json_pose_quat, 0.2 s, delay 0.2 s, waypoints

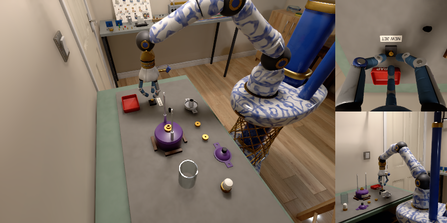R 562 -247 78, 0 0 -100, 69 72 0, 26, tips 0 -21 147, 18 10 147, -18 11 146. Base. Camera 804 342 567, -35 -62 -70, -86 51 -2
{"arm": {"position": [0.562, -0.247, 0.078], "rotation": [0.001, 0.373, 0.928, 0.000], "gripper": 0.026, "thumb": [0.000, -0.021, 0.147], "index": [0.018, 0.010, 0.147], "middle": [-0.018, 0.011, 0.146]}, "base": [0.000, 0.000, 0.000]}

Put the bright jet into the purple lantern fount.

{"arm": {"position": [0.562, -0.247, 0.076], "rotation": [0.003, 0.368, 0.930, 0.001], "gripper": 0.025}}
